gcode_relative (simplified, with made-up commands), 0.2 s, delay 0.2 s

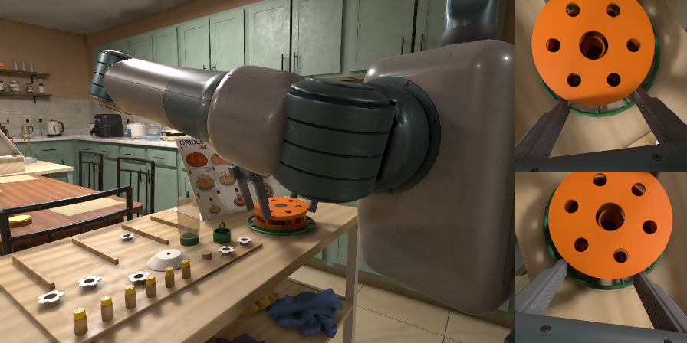R 576 -190 881, 3 30 -95, 99 -10 0, 97. L 595 -30 883, -3 -30 -95, -99 10 0, 96. Base. Camera -149 480 1154, 81 -56 -17, -56 -83 0

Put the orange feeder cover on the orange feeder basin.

T1 G91 G1 X1.0 Y0.2 Z-1.9 A-0.7 B0.9 C0.1 S96.7
T2 G91 G1 X0.0 Y-1.0 Z-0.8 A-0.1 B0.5 C0.1 S95.2
